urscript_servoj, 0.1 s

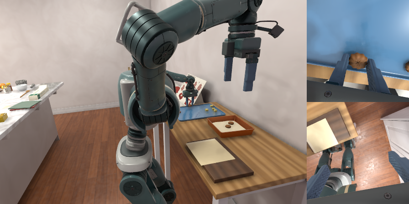R joints 6 135 28 106 -35 102 -148, 294 -294 432, 0 0 -100, 0 -100 0, 110. L joints 93 87 -109 85 -89 74 -86, 372 569 37, 0 1 -100, -99 -11 0, 34. Torso joints 437. Base. Camera 32 -795 563, 3 94 -33, 100 -5 -5
servoj([0.1095, 2.3643, 0.4947, 1.8537, -0.6121, 1.7836, -2.5781]) # right
rq_move(0) # right
servoj([1.6273, 1.5229, -1.9100, 1.4918, -1.5519, 1.2871, -1.4936]) # left
rq_move(177) # left
set_torso([0.437])
set_base([0.000, 0.000, 0.0000])

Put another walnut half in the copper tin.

servoj([0.1085, 2.3648, 0.4948, 1.8531, -0.6123, 1.7832, -2.5785]) # right
servoj([1.6803, 1.5391, -1.8381, 1.5326, -1.5681, 1.4130, -1.4674]) # left
rq_move(182) # left
set_base([0.000, 0.000, -0.0001])
